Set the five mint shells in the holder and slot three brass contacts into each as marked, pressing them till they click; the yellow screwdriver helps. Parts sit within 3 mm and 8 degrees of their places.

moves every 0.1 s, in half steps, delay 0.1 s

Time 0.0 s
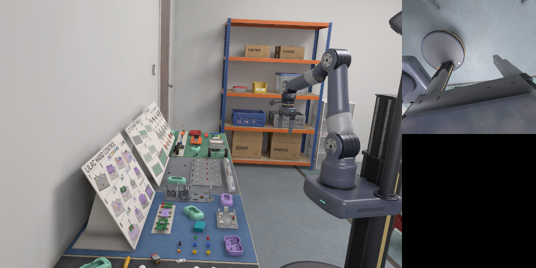C515 R616595669500600501477499597110e643501597

hold
B501502499
B505507497
B511515495
B516523492
B521530489
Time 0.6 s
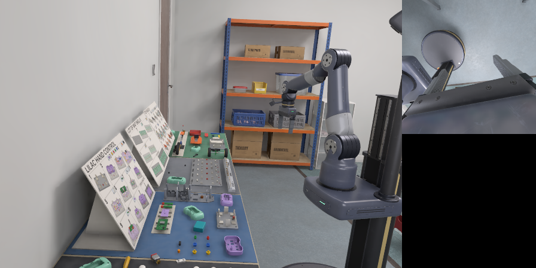C515 R615596663500600501479499598110e640501591

B525536487
B529542485
B532547483
B535550482
B538554480
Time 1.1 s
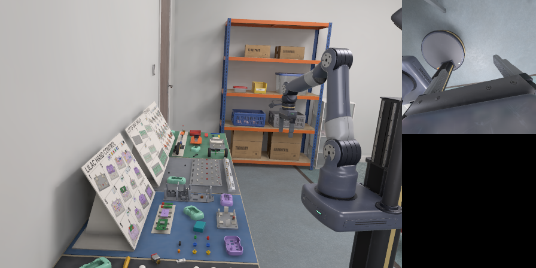C515 R608595637500600501485499599110e630501566

B540556479
B541558478
B541558479
B539555480
B538553480
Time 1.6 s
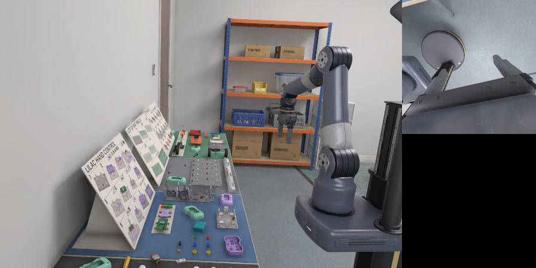C515 R598595607500600501493499600110e615501535

R500500500 B536550481
B533548483
B529543485
B526537486
B521530489
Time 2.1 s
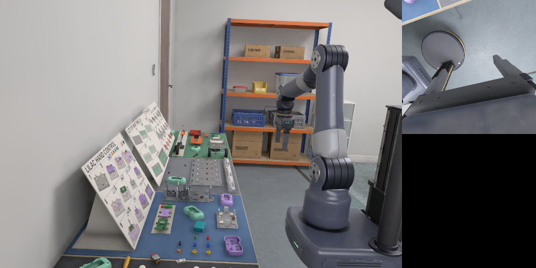C515 R589595584500600501499499600110e601501511

B516524491
B511516494
B506508497
hold
hold
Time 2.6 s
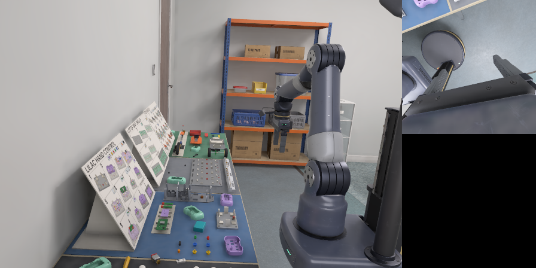C515 R586595579500600501501499600110e596501503

hold
hold
R483504489500490500460
R465510478500478500460
R444516465500464500460
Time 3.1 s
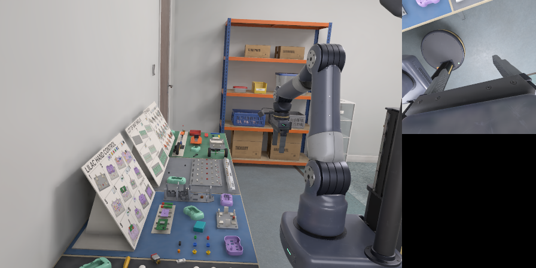C515 R582597576500600501489499599094e595501502

R430522455500454500465
R419524450500448500500
R417524448500448500500
R417526446500446502500
R417526446498446502500
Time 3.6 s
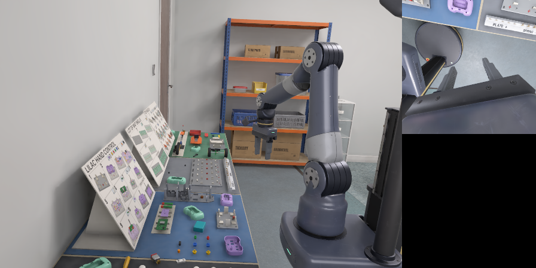C515 R562603563500600501448499585063e591500498

R415526448498446500500
R415526448500444500500
R415526446500444502500
R415526446498444502500
R415526448498446502500
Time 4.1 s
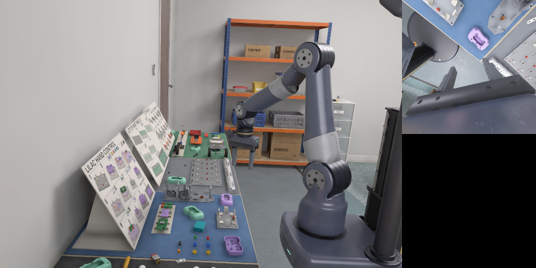C515 R537611547500600500410500544063e583501498

R413528448498446502500
R415528448500446500500
R415526448500446500500
R417526448498446502500
R417528448498444502500
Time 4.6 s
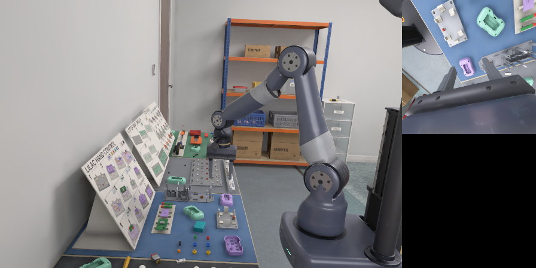C515 R517618534501600500400501499063e570505498

R415530450500444502500
R420534452500446502500
R434544459498450500500
R450552468498456500500
R471544483498470502500
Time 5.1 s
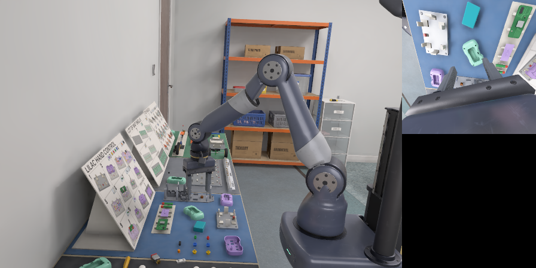C515 R498629522501600500412501452063e553512498

R488532493500480502500
R498518498500488502500
R502508500
R502502500
R500500500500500500500
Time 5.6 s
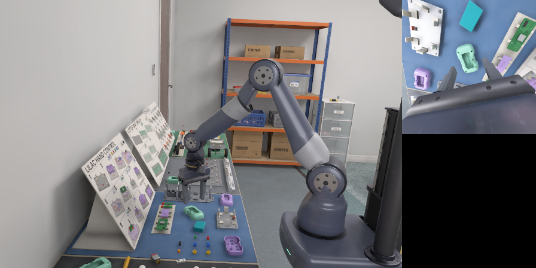C515 R496634521500600500417500444063e550515499

hold
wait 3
R502498500
R504498500
hold
hold
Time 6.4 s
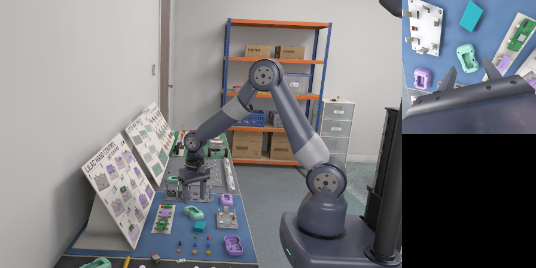C515 R497634521500600500417500444063e550515499

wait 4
R502516506500500500495
R504534510500498500500
R504548510
R504550508
R502540504
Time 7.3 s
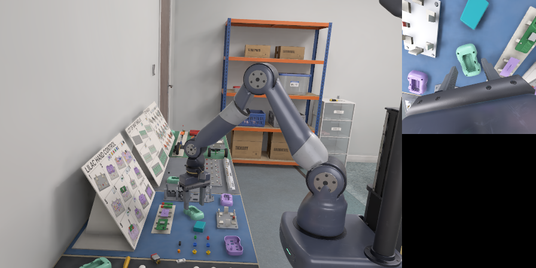C515 R497644523501600500418500443058e545519502

R502526500
R502512500
R502502500
hold
R500498500500500500495
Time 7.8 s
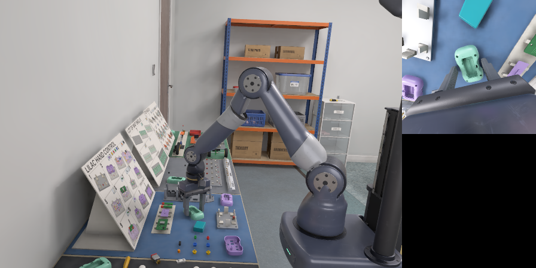C515 R497646523500600500418500443058e543521503

hold
R502500500500500500495
hold
R502498500500500502495
hold
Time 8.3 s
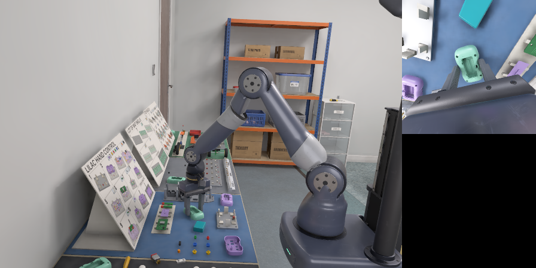C515 R497647523500600500418500443046e543521503

R500498500500500500495
hold
hold
hold
R502480500
R502458500
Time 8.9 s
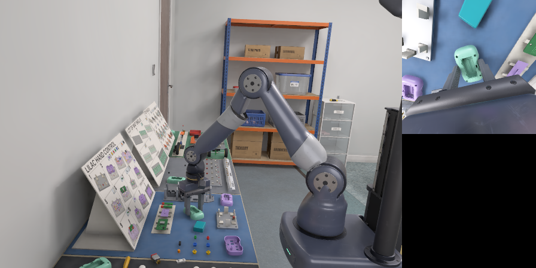C515 R497646523500600500418500443046e544520502

R502432500
R500414506500506500500
R505412528500532500500
R511424552500560500500
R516450575500572498500
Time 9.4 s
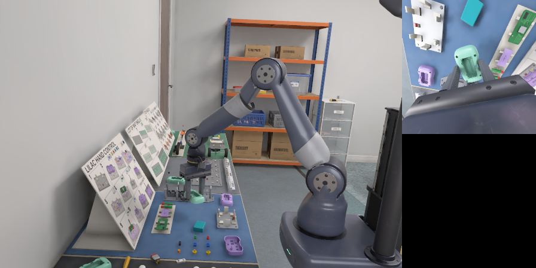C515 R498626527500600500410500457046e555512500

R517476593500576498500
R519494601500574500500
R519498601502574500500
R521500601502574498500
R519500601502574500500
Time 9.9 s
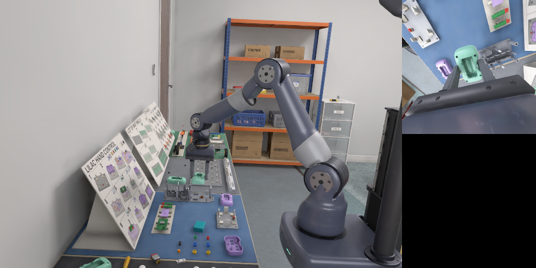C515 R502621553500600500404500526046e556516512

R519500601502574500500
R519500599502574500500
R519500599500574500500
R519502601500574500500
R519516597502574500500
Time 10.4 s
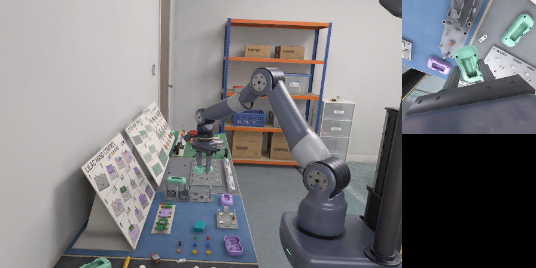C515 R507621583500600499450500586046e556525527

R518532589502572498500
R513552565502564500500
R510566540502552500500
R505558518502530500500
R502542506
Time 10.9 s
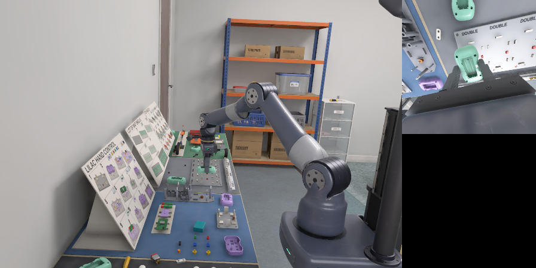C515 R510634599500600500498500600046e554538539

R500520498
R500508498
hold
R502500498
hold
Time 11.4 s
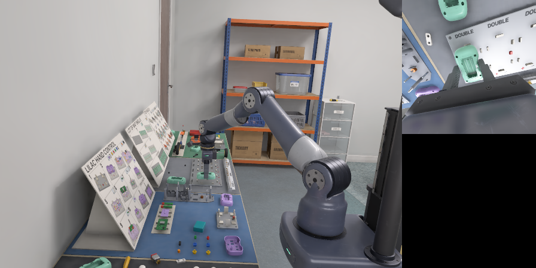C515 R509638599500600500499500600046e553540540

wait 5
R500498496
hold
hold
R502498500
hold
hold
hold
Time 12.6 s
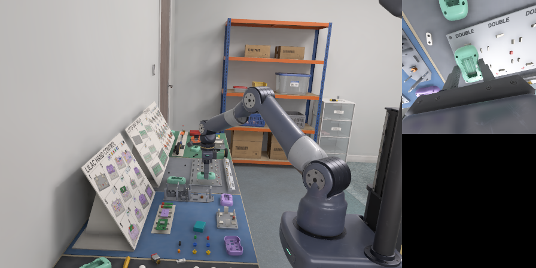C515 R509638599500600500499500600046e553539540

hold
R508508504500504500500
R514518509
R512520507500504500500
R504514504
R502512500
R502512498
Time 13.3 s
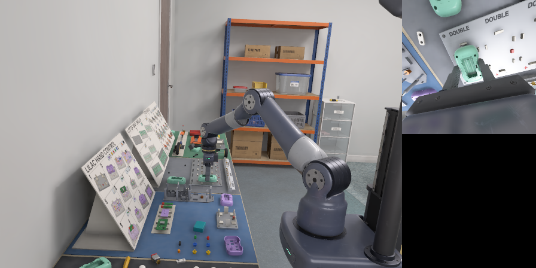C515 R511643601500600500502500600046e553542542

hold
R502504498500500500510
hold
hold
hold
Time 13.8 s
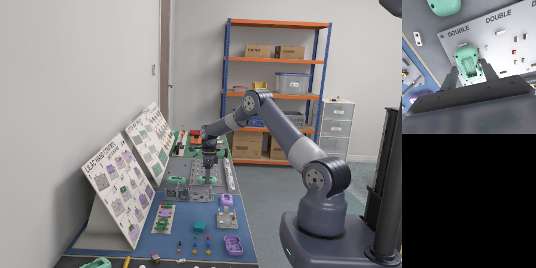C515 R511644601500600500502500600056e553543542

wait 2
R500478498
R500456498500500502508
R500428492500496502500
R497414480500490502500
R492422452498486502500
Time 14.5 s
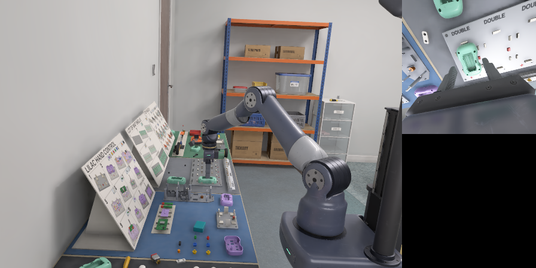C515 R511631599499600500499500600064e556535538

R486438425498486504500
R483466407500486504500
R481486399500486504500
R481496393498484504500
R481498395498484502500
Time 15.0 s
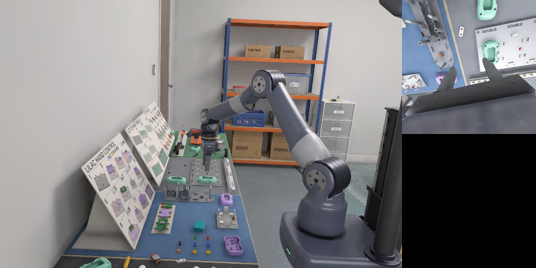C515 R507622574495600499485500599064e558520522

R481498395498486502500
R481498395498486504500
R481498397498484504500
R481498395498484504500
R481498395498486504500
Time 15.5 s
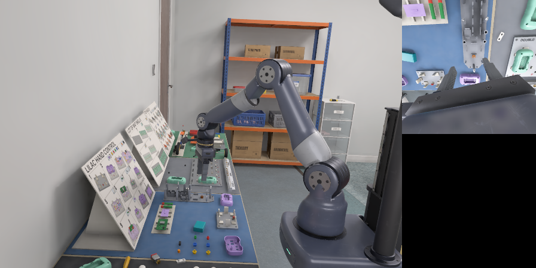C515 R502622546493600498471500596064e559512508

R483498397498486504500
R481498395498484504500
R481498397498484504500
R481498397498484504500
R483498397498486502500
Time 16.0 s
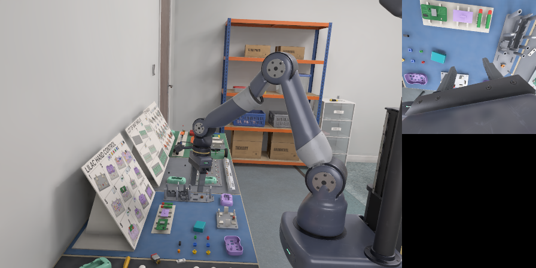C515 R497622520490599496459499591064e560508495

R481498395496486502500
R481500397496486504500
R481500399496484504500
R483498397496484504500
R481498395498484504500
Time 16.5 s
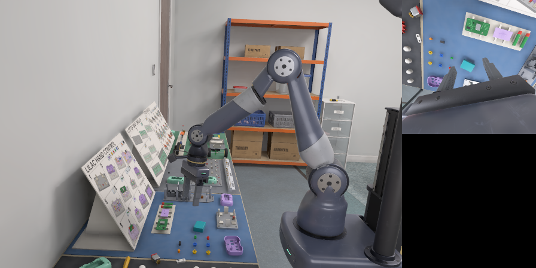C515 R492622489488599492445500584064e560507484

R481498397498486502500
R481498397496486502500
R481500397496484504500
R481500397496484504500
R477500397496486502500
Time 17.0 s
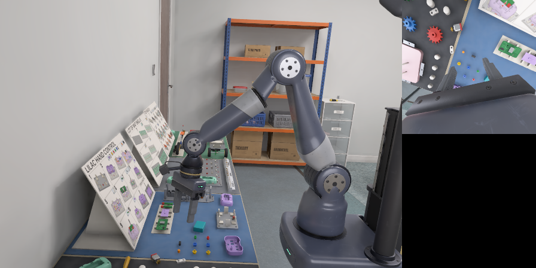C515 R487622460486598489434499575064e557508474

R465498404496486502500
R450500414496486502500
R427500435496490502500
R410500460498494502500
R399500481
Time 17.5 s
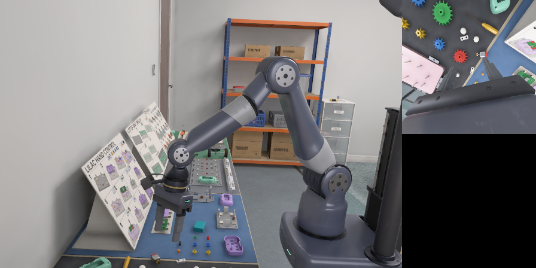C515 R474622440486598485427500568064e546516465

R395500491
R396500497
R398504497
R406516497
R418530498
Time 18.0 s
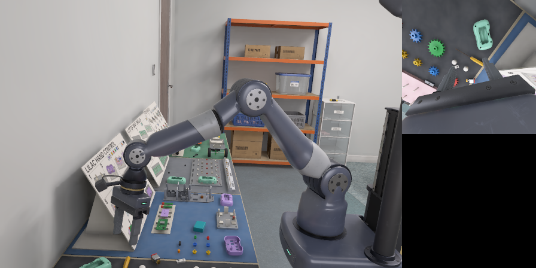C515 R443624437487598485426500567064e527535462

R448536499
R474536499
R494522500
R500510502
hold
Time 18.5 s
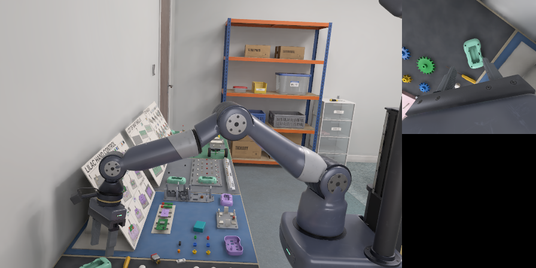C515 R436631437486598485426500568064e521545462

hold
hold
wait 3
R502498504
hold
hold
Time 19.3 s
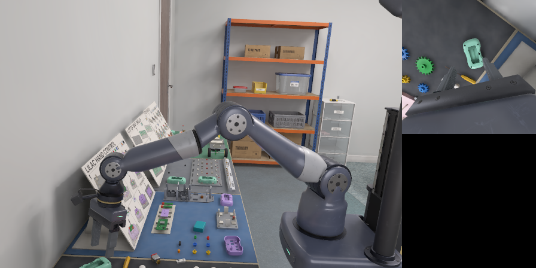C515 R436632437486598485426500568064e521544462

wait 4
R492516502500500500495
R482534503
R480552501
R484552499
R490544498
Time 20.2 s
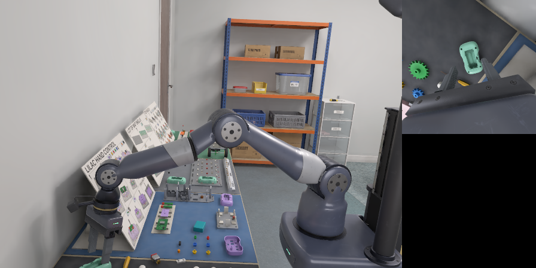C515 R432640437486598485426500568059e517554461

R494528498
hold
R502502500
R502498502
R502498502500500500495
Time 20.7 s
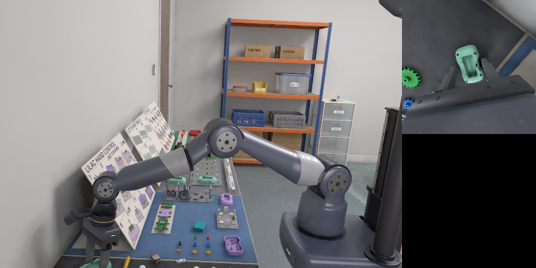C515 R431646436486598485426500568059e516557461

hold
R502498500500500500495
hold
R500498502498500500495
hold
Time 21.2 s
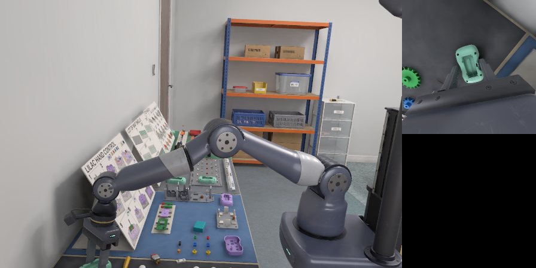C515 R431645436486598485426500568046e515557461

R502498502500500500495
hold
hold
hold
R500478502
R500454502
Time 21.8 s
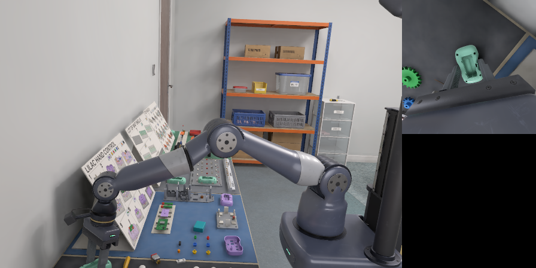C515 R431645436487598485426500568046e516556461

R502424502
R508408500
R532406498
R560422499
R586448500
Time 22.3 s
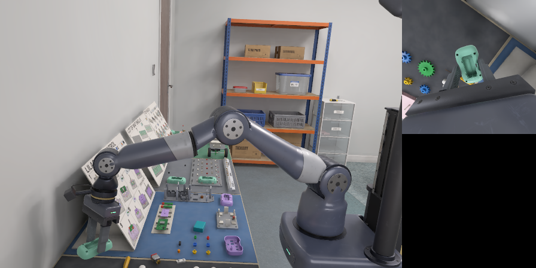C515 R435624436486598485426500568046e524539462

R602476499
R608490499
R612496499
R610498499
R610498499
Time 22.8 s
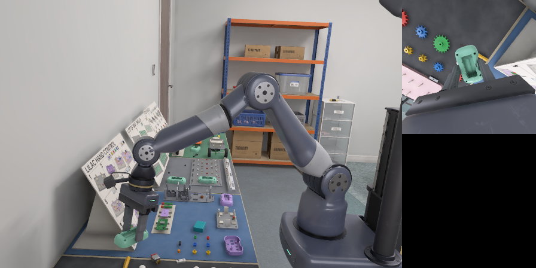C515 R463620436486598485426500568046e543518463

R610496499
R610496499
R602498499
R592498500
R570498501
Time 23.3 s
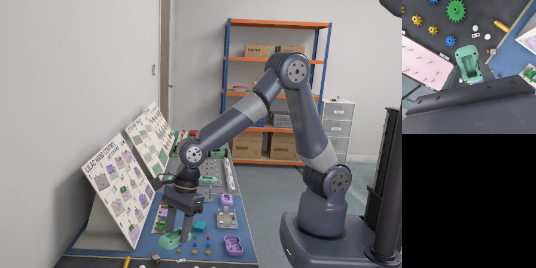C515 R493620436486598485426500568046e561507465

R544498500
R522500501
R506500502500500500500
hold
hold
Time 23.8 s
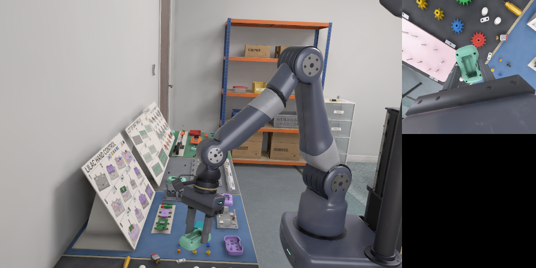C515 R499620436486598485426500568046e565505466

hold
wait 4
B500499500
B500496500
B500492500
R500498502 B500488500
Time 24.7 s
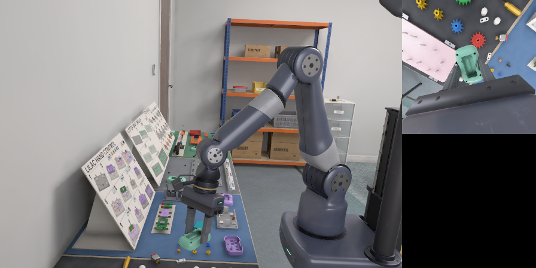C515 R499620437486598485426500568046e565505467

B500484500
B500480500
B500476500
B500472500
B500468500
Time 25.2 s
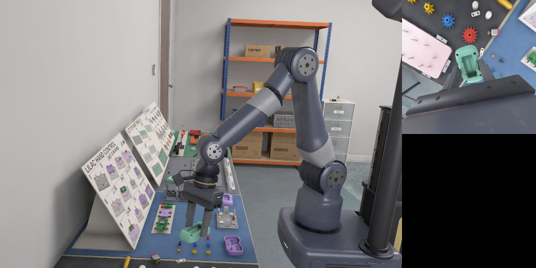C515 R499620447486598485426500568046e565505479

B500464501
B500461501
B500457500
B500453500
B500450500
